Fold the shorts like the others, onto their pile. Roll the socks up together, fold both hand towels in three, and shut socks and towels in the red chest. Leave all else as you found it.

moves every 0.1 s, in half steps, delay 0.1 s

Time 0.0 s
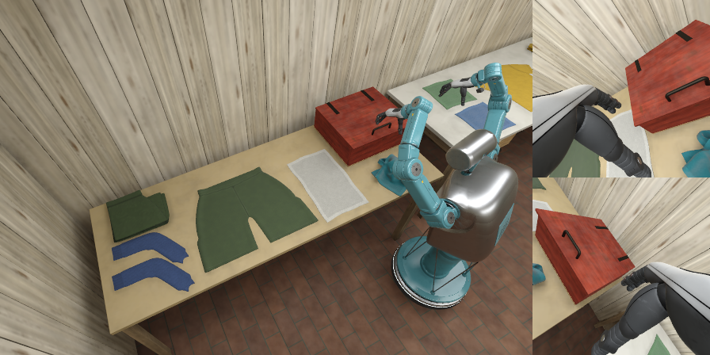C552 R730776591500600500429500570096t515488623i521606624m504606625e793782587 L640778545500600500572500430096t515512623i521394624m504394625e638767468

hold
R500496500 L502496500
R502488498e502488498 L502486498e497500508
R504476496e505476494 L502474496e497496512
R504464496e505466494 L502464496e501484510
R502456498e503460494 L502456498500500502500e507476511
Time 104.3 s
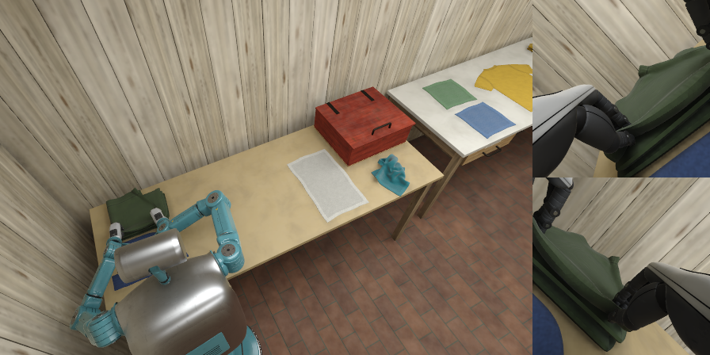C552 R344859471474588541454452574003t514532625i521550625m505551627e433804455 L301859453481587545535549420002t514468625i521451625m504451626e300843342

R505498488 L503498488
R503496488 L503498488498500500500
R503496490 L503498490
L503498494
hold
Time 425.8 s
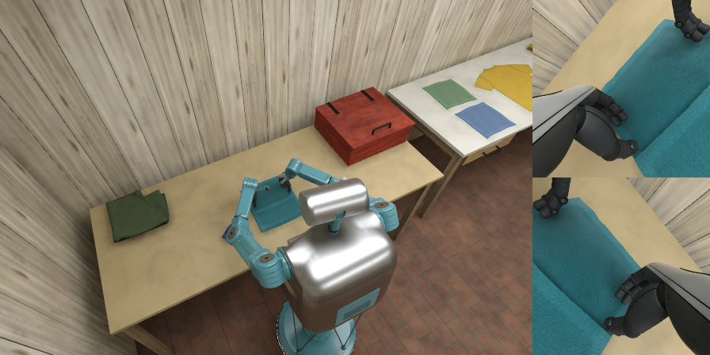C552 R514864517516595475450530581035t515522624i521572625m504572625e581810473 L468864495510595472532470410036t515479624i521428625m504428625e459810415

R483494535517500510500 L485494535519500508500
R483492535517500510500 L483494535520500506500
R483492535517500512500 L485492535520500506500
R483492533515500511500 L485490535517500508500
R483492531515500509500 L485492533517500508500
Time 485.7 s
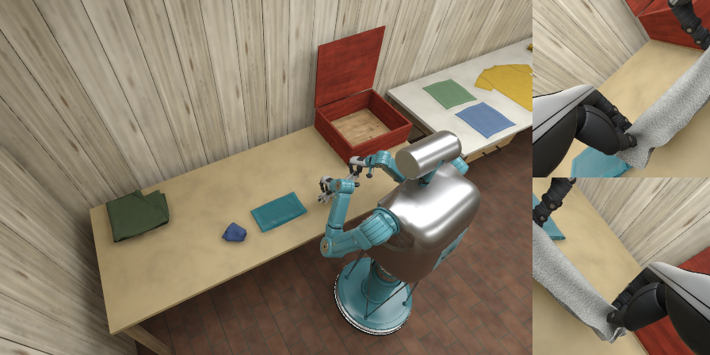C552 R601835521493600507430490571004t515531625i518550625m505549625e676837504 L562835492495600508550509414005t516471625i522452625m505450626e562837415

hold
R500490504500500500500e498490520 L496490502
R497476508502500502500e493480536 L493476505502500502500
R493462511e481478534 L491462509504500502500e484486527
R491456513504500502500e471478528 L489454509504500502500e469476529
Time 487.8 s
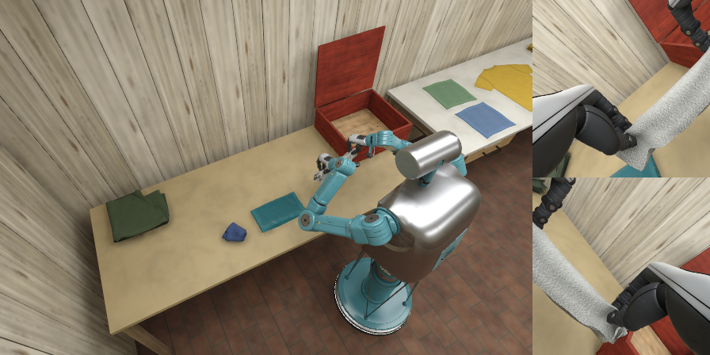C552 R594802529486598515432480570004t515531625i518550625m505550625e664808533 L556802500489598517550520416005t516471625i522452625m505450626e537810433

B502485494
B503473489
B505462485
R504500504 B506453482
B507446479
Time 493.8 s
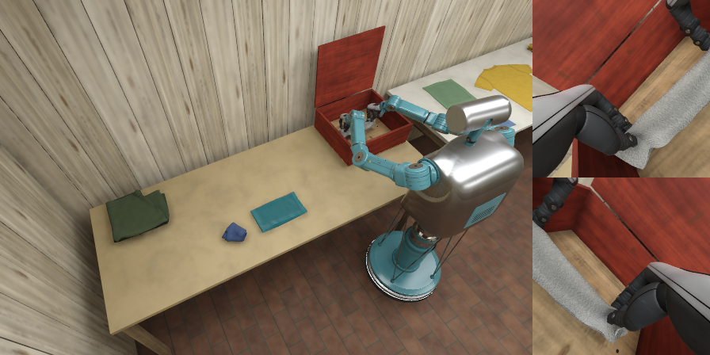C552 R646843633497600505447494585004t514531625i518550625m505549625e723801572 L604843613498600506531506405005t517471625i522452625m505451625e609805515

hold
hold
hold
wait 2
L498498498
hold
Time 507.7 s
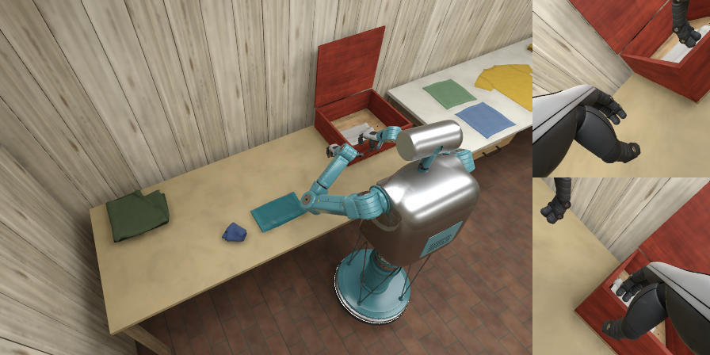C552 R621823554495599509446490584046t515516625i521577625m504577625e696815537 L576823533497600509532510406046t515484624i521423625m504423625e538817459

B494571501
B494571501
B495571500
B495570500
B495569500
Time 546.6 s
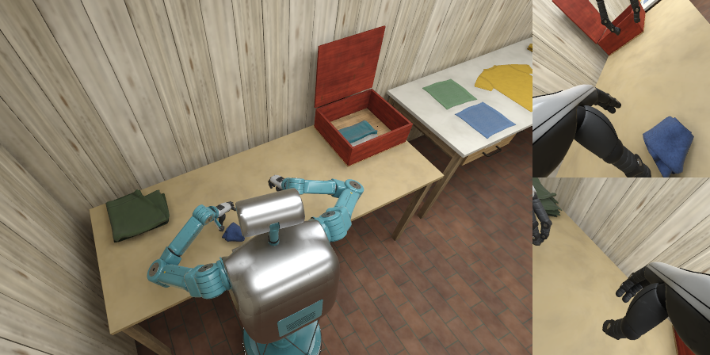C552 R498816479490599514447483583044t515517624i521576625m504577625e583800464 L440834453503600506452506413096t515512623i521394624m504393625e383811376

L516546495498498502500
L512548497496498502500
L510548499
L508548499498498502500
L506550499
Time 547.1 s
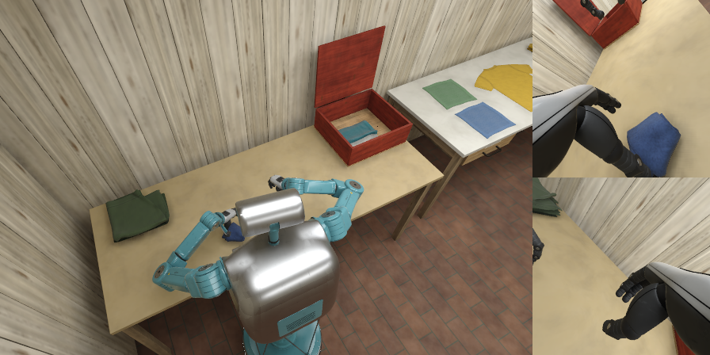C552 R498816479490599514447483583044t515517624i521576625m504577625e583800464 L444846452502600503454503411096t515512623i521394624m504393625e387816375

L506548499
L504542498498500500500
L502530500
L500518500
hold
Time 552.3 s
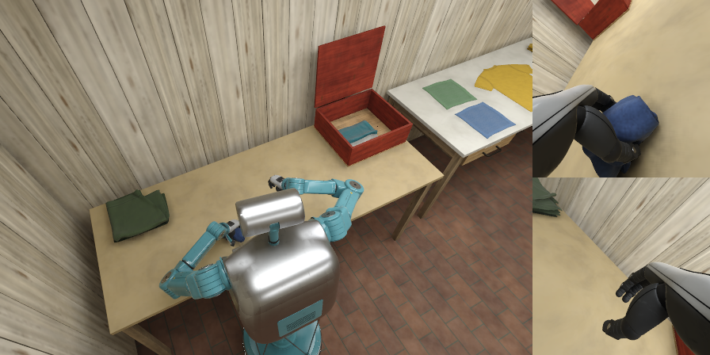C552 R498816479490599514447483583044t515517624i521576625m504577625e583800464 L446869451500600500454500411046t515484625i521423625m504422626e392824370

Lt501492499i500505499m500504499
Lt500496500m500503500
Li500502500m500503500
Lt499500500
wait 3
Lt501500500
hold
Li500500501
hold
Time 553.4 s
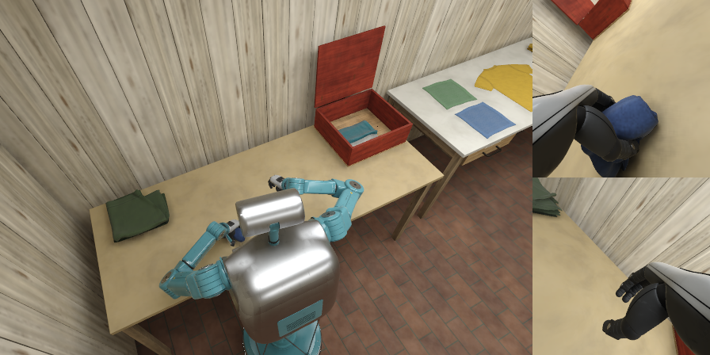C552 R498816479490599514447483583044t515517624i521576625m504577625e583800464 L446869451500600500454500411036t516479624i521428625m504427625e392824370

hold
Lt499500500
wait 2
Lt500495499i500503499m500502500
Lt501492499i500505499m500503500
Li500505499m500503500
Lt500494499m500503499
Lt500495499i500504499m500503499
Lm500503500
hold
Lt500496500i500503500
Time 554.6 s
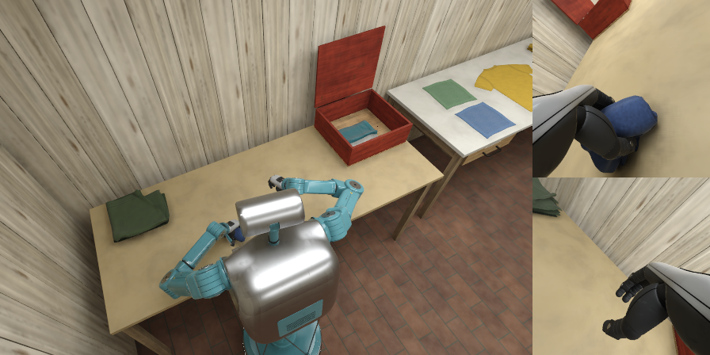C552 R498816479490599514447483583044t515517624i521576625m504577625e583800464 L446869450500600500454500411026t515473623i521433624m504432625e392824370

L500496500m500502500
L500488500t500496500i500503500
L500482500502500498500t500495499i500504499m500503499
L500478498t500495499
L500474498m500503500
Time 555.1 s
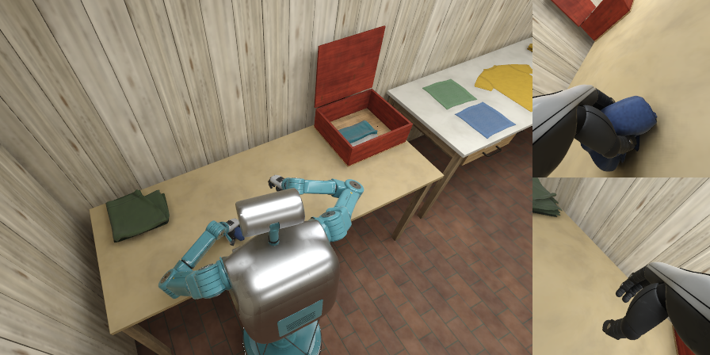C552 R498816479490599514447483583044t515517624i521576625m504577625e583800464 L446867450501600501454502411021t515471624i521436624m504434625e392823370

L500472500i500503500
L500474500502498500500t500496499
L500474500
L500474500t500497500i500502500
L500474500500500498500t500499500i500501500
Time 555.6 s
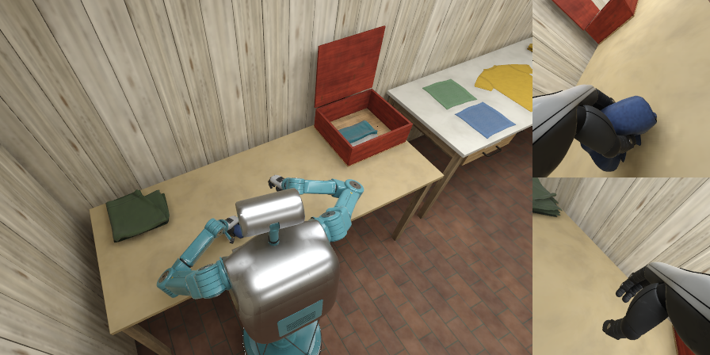C552 R498816479490599514447483583044t515517624i521576625m504577625e583800464 L446860450501600503454503411019t515470623i521436625m504435625e390822371

L500476500t500499500
L500480500t500499500
L500486500t500499500i500501500
L500494500502500500500t500499500
hold
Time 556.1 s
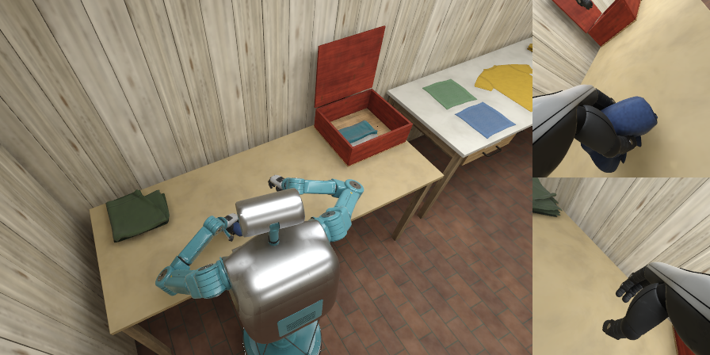C552 R498816479490599514447483583044t515517624i521576625m504577625e583800464 L446854450502600503454503411022t515472624i521436625m504435625e389820372

Li500501500
hold
Lt500499500
hold
L502500502
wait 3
L496486500
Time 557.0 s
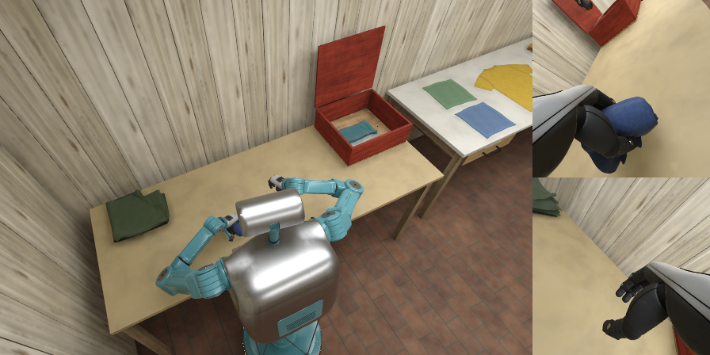C552 R498816479490599514447483583044t515517624i521576625m504577625e583800464 L446854451502600503454504411023t515473625i521436625m504435625e390820372

L492472499
L488456501
L486444501
L480436502
L476438500
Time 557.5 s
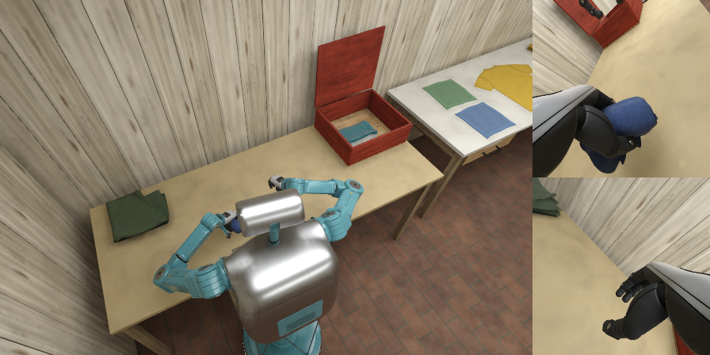C552 R498816479490599514447483583044t515517624i521576625m504577625e583800464 L444847451502600504454504411023t515473625i521436625m504435625e387817374

L472440500
L470442499500498498500
L468446499500494498500
L464448499502490500500
L460450498502488500500
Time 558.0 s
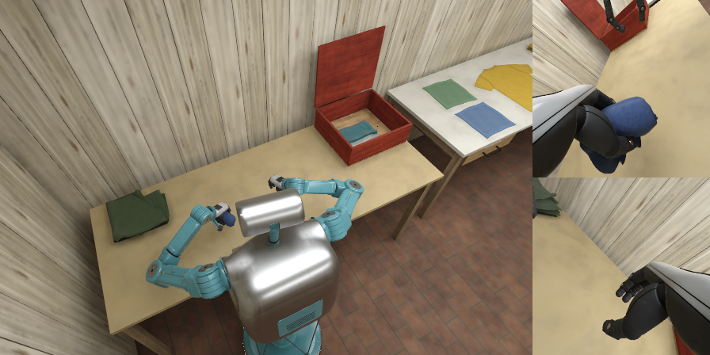C552 R498816479490599514447483583044t515517624i521576625m504577625e583800464 L436830451502600504456505410023t515473625i521436625m504435625e382809375

L458450498502488498500
L454452496502488498500
L452454496504488498500
L448456495504488500500
L444458495502488500500
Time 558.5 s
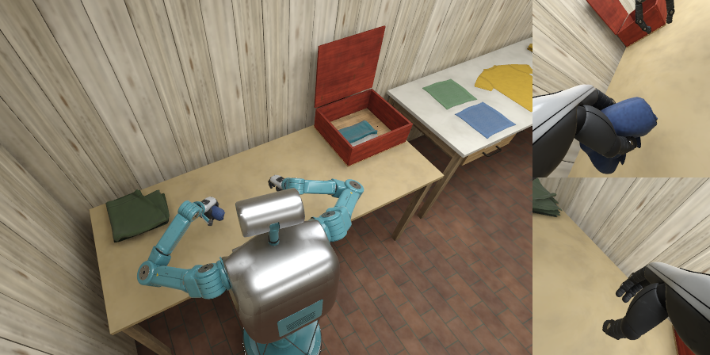C552 R498816479490599514447483583044t515517624i521576625m504577625e583800464 L425817450503600507467507406023t515473625i521436625m504435625e376802372

L442460495502490498500
L444466495502490498500
L454474496502490500500
L466482497
L482490498502498500500
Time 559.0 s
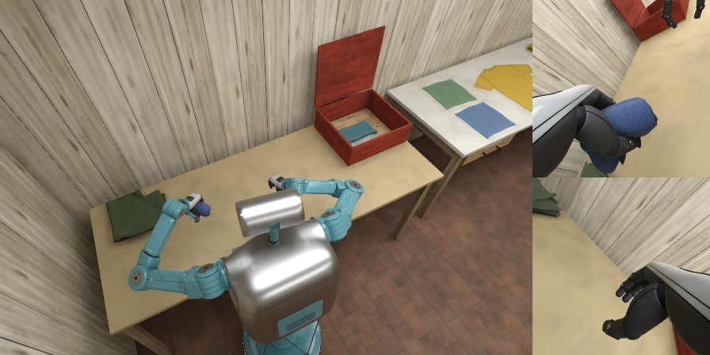C552 R498816479490599514447483583044t515517624i521576625m504577625e583800464 L410807449503600509476510403023t515473625i521436625m504435625e372796366

hold
L500500498500498500500
hold
hold
hold
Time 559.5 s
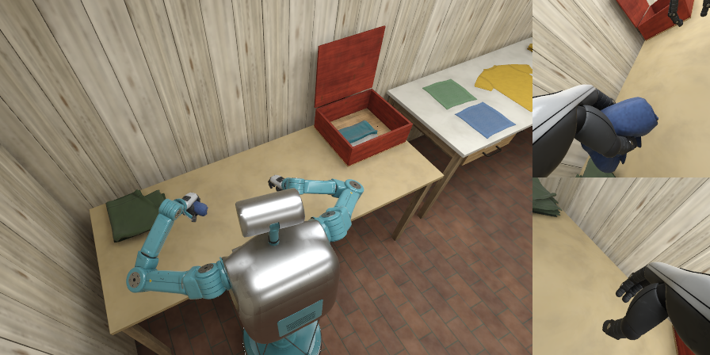C552 R498816479490599514447483583044t515517624i521576625m504577625e583800464 L408806449503599510478511403023t515473625i521436625m504435625e371795364

B500498500
B500492500
L502500502 B499483500
B498475500
B498467500
B498460500
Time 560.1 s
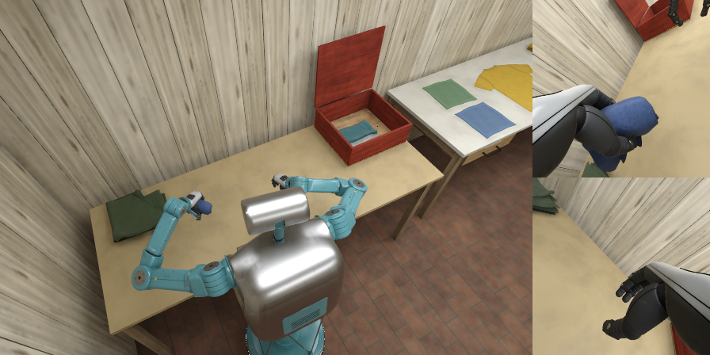C552 R504816482491599514447483583044t515517624i521576625m504577625e589800466 L414806451503599510478511403023t515473625i521436625m504435625e378795367

B498454500
B497448500
B497443501
B497439501
B496435500
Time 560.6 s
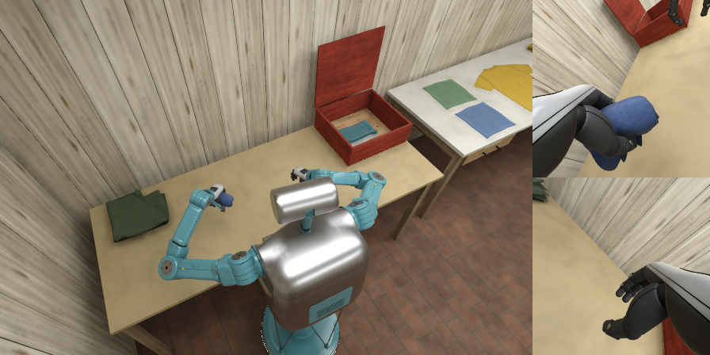C552 R529816492490599514447483583044t515517624i521576625m504577625e614800476 L439806461503599510478511403023t515473625i521436625m504435625e402795377

B496433500
B496432500
B496431500
B497432500
B497433501
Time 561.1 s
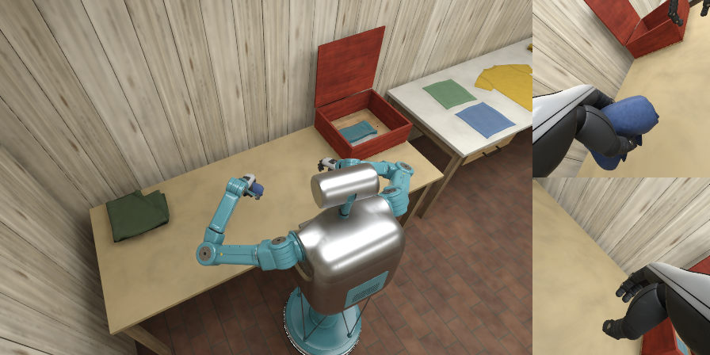C552 R564816506490599514447483583044t515517624i521576625m504577625e649800490 L474806475503599510478511403023t515473625i521436625m504435625e437795391

B497436501
B496439500
B497444500
B497449500
B497455500
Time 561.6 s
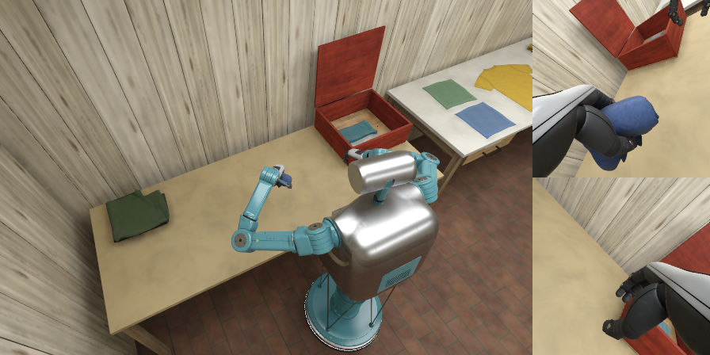C552 R597816519490599514447483583044t515517624i521576625m504577625e681800503 L506806488502599510478510403023t515473625i521436625m504435625e470795404

B498461500
B499468500
B499476500
B499484500
B499492500
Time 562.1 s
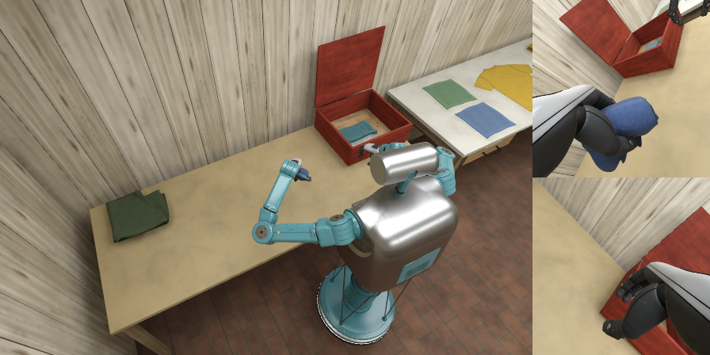C552 R614816526490599514447483583044t515517624i521576625m504577625e700800511 L524806495502599510478510403023t515473625i521436625m504435625e489795411

B502494494
B509486481
B515475468
B516472465
B511479475
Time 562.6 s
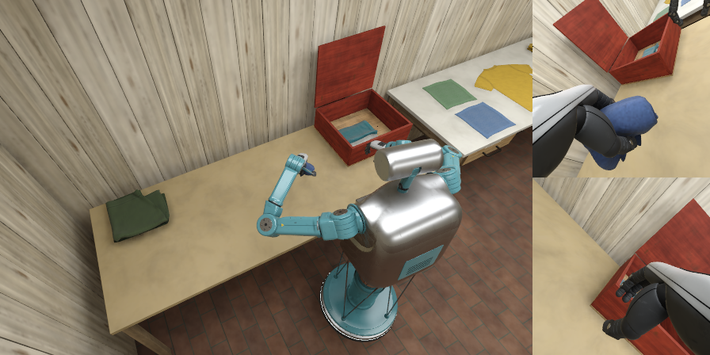C552 R626816532491599514451483586044t515517624i521576625m504577625e711800513 L534806506503599510473511404023t515473625i521436625m504435625e494795424

hold
hold
B499501500
hold
B501498497
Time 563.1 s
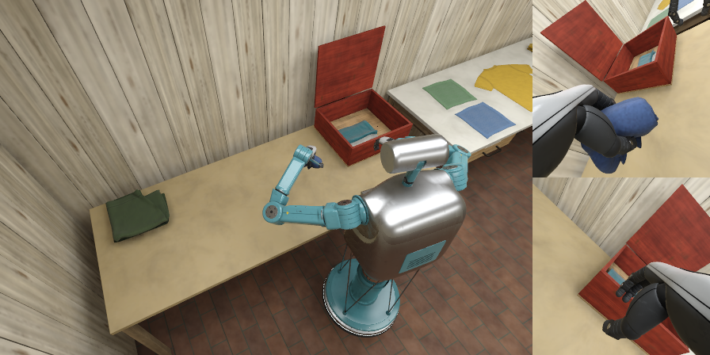C552 R635816537492599515455483588044t515517624i521576625m504577625e719800513 L543806515504599510469511406023t515473625i521436625m504435625e499795435

B502497496
B502497496
B503496496
B503495495
B503495494
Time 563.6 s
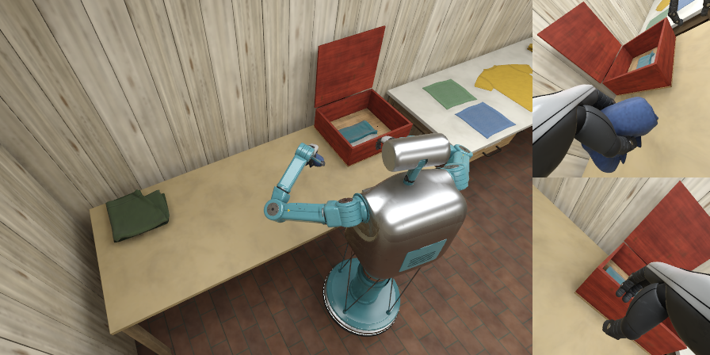C552 R639816538492599515456483588044t515517624i521576625m504577625e721800513 L545806518504599510467511406023t515473625i521436625m504435625e500795438

B503495493
B503495492
B503494492
B504494492
B504493492
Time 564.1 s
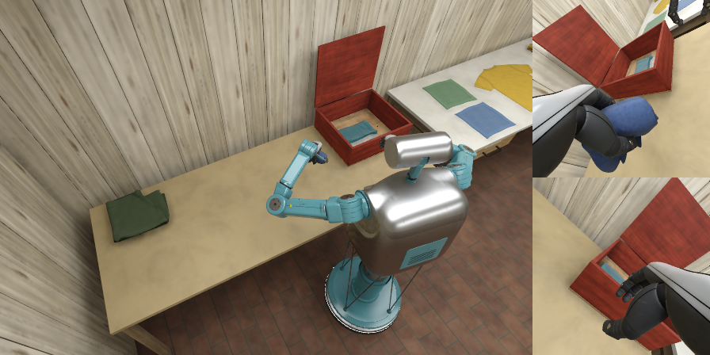C552 R644816541492599515459483590044t515517624i521576625m504577625e726800513 L550806522504599510465511407023t515473625i521436625m504435625e503795444

B504493491
B504493490
B504492490
B505492490
B505492489
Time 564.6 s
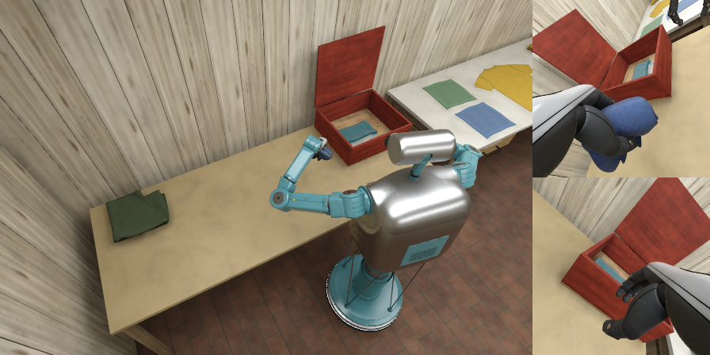C552 R650816543493599515462483591044t515517624i521576625m504577625e732800513 L556806528504599510462511408023t515473625i521436625m504435625e507795452

B505491489
B505491489
B505491488
B505491488
B505491488
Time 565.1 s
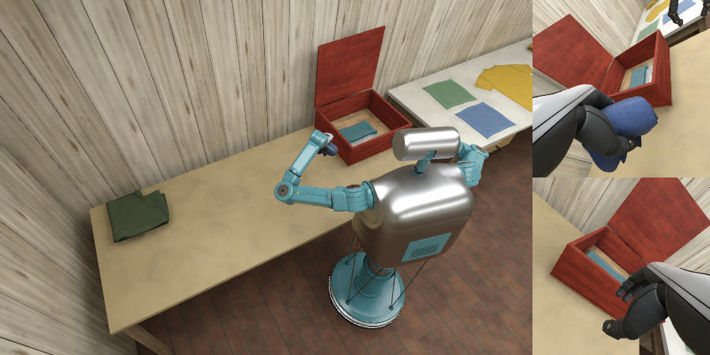C552 R660816547494599516466483593044t515517624i521576625m504577625e740800513 L566806536505599509457510410023t515473625i521436625m504435625e512795462

B506491488
B506491488
B505491488
B505491488
B505490488
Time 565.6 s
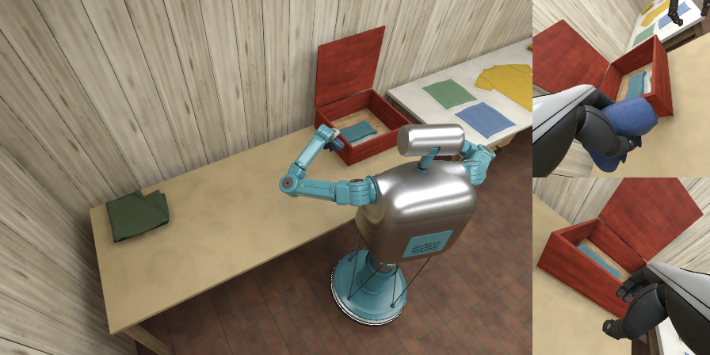C552 R669816549494599516470483594044t515517624i521576625m504577625e748800512 L574806543505599509454510412023t515473625i521436625m504435625e518795471

B506490488
B506491488
B505492488
B505491489
B505491489
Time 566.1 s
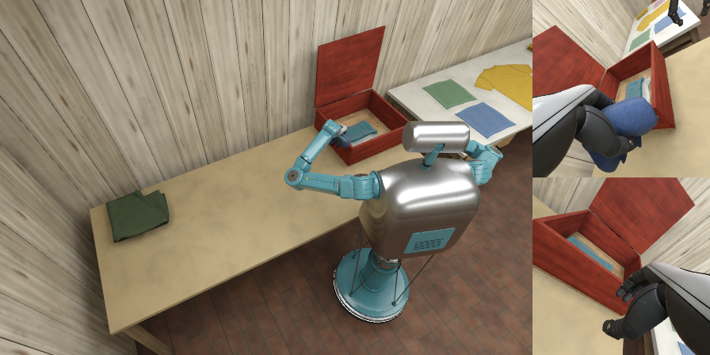C552 R679816552495599516474483595044t515517624i521576625m504577625e756800511 L584806550505599509450510414023t515473625i521436625m504435625e524795481

B505492489
B504492490
B504492490
B504493490
B505493491
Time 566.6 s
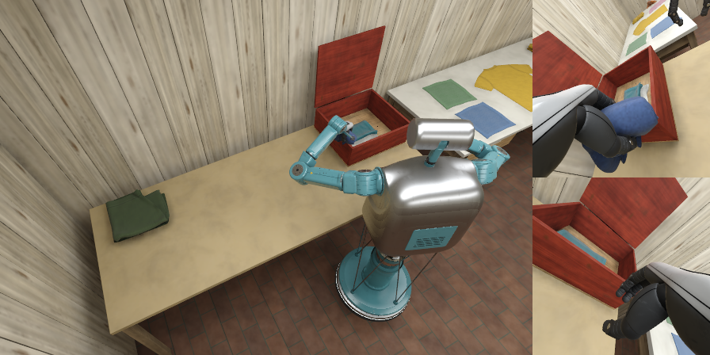C552 R689816554496599516479483596044t515517624i521576625m504577625e763800510 L593806556506599509446511417023t515473625i521436625m504435625e530795489

B504493491
B504493492
B503494492
B503495493
B503495493
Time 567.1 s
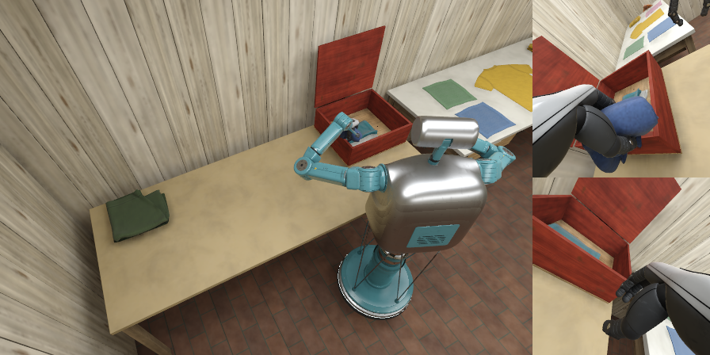C552 R696816555496599516482483597044t515517624i521576625m504577625e769800508 L601806560506599509443510419023t515473625i521436625m504435625e535795496

B503495494
B503496495
B502497495
B502497496
B502497497
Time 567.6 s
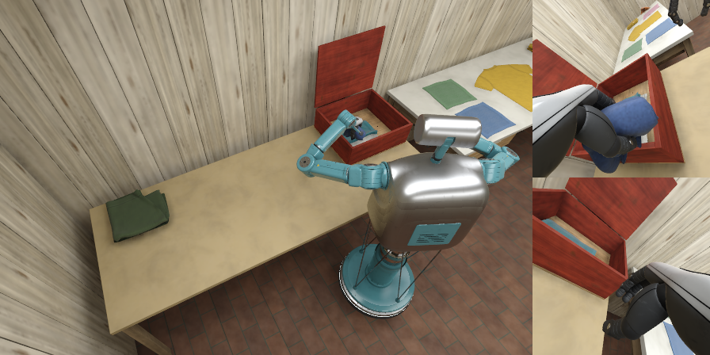C552 R701816556497599516484483597044t515517624i521576625m504577625e772800507 L606806563506599508441510420023t515473625i521436625m504435625e539795500

B501498497
B501498498
B500499499
hold
B503496494
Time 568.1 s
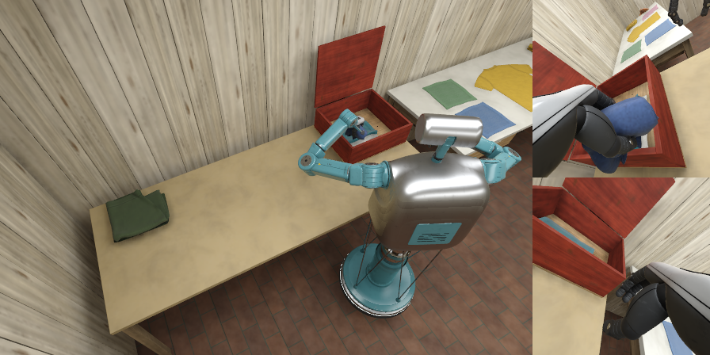C552 R703816556497599516485483597044t515517624i521576625m504577625e774800507 L608806564506599508440511420023t515473625i521436625m504435625e540795502

B509485480
B516471463
B522459449
B524454442
B524455443
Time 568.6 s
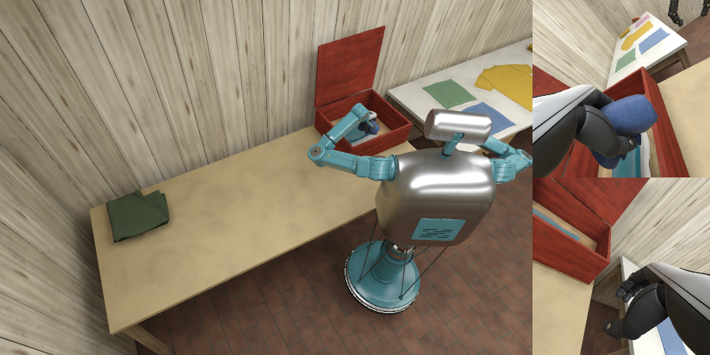C552 R725816557499599517495483598044t515517624i521576625m504577625e791800501 L631806575508599508433511427023t515473625i521436625m504435625e558795520

B520462452
B514473466
B507488484
hold
hold
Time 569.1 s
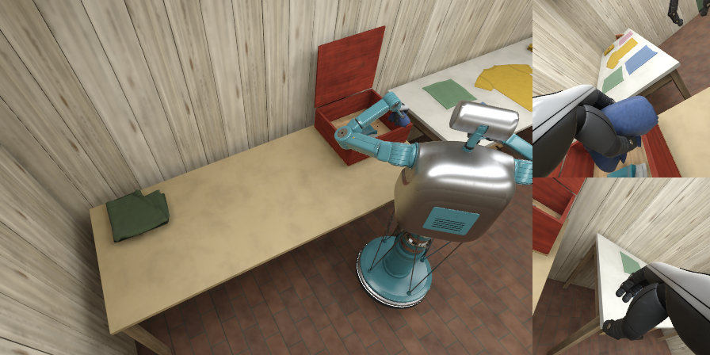C552 R760816555500599517511483598044t515517624i521576625m504577625e816800489 L670806587508600506422510438023t515473625i521436625m504435625e588795545

hold
hold
hold
hold
hold
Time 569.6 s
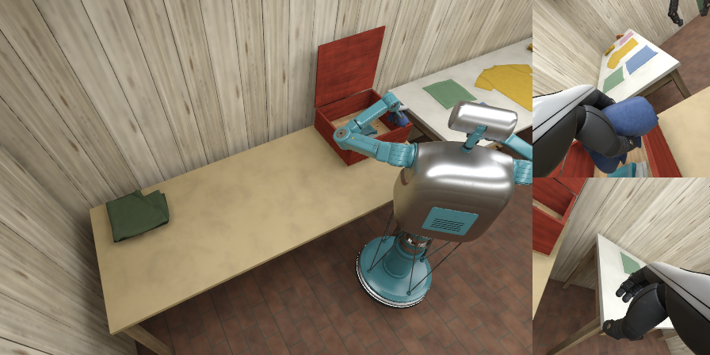C552 R758816555501599517510483598044t515517624i521576625m504577625e815800490 L668806587508599506422510438023t515473625i521436625m504435625e587795544

hold
hold
hold
hold
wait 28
L494500503
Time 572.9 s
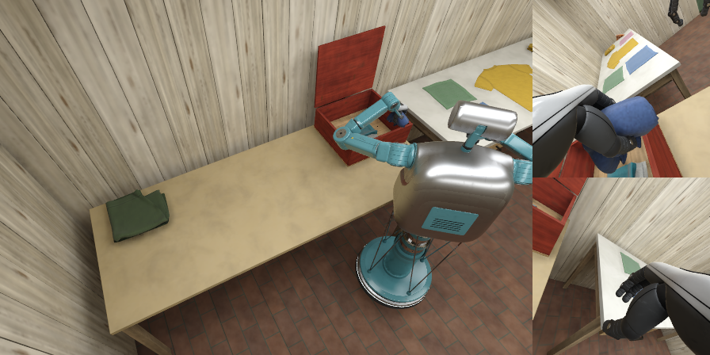C552 R758816555501599517510483598044t515517624i521576625m504577625e815800490 L668806587508599506422511438023t515473625i521436625m504435625e587795544

L489500509
L483500515500502500500
L476502518
L470502523500502500500
L465502529
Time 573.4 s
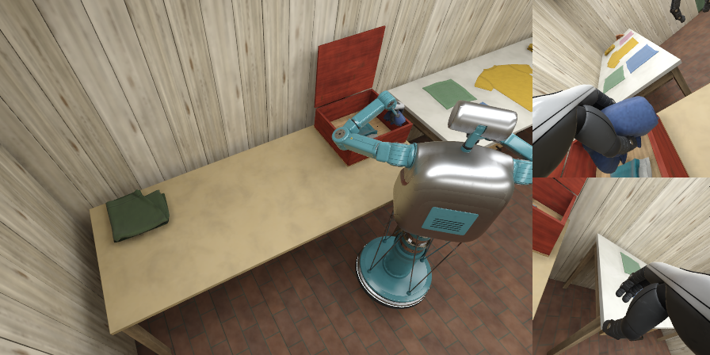C552 R758816555501599517510483598044t515517624i521576625m504577625e815800490 L664806591508599506422510439023t515473625i521436625m504435625e586794543

L461504533500502500500
L457508532500504502500
L457510532500504502500
L457510532
L459512530500502500500
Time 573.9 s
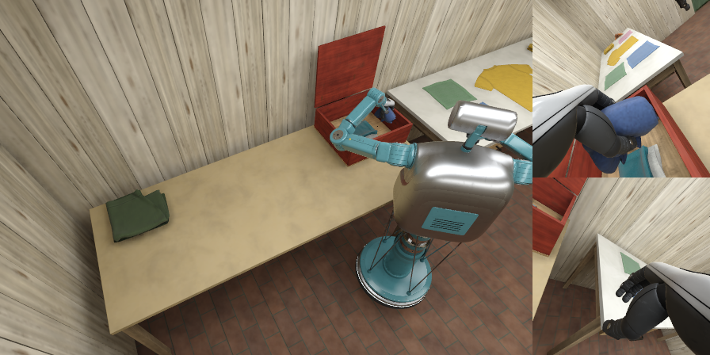C552 R758816555501599517510483598044t515517624i521576625m504577625e815800490 L653808599508600506420510441023t515473625i521436625m504435625e582793540

L459512528500504502500
L459512527500504502500
L461514527500504502500
L461516527
L462518525500502500500
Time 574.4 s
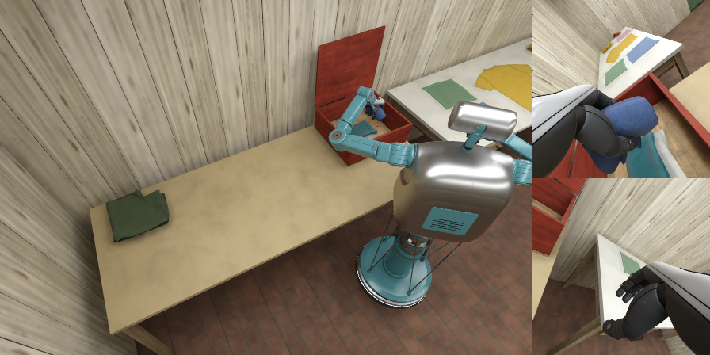C552 R758816555501599517510483598044t515517624i521576625m504577625e815800490 L642811607507600505418509444023t515473625i521436625m504435625e581792539

L460522525500502502500
L458526524500504502500
L458530524
L458534522498502502500
L460538523
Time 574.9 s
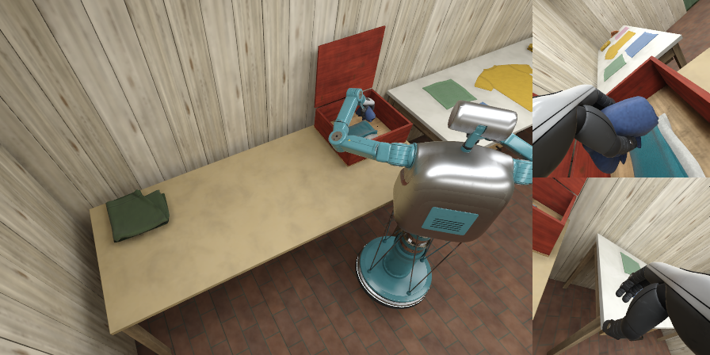C552 R758816555501599517510483598044t515517624i521576625m504577625e815800490 L631818614507600504416508446022t515473625i521436625m504435625e581793538

L462540521500502502500
L466542519500502502500
L471544515500502502500
L479546512500502502500
L487546509500502502500
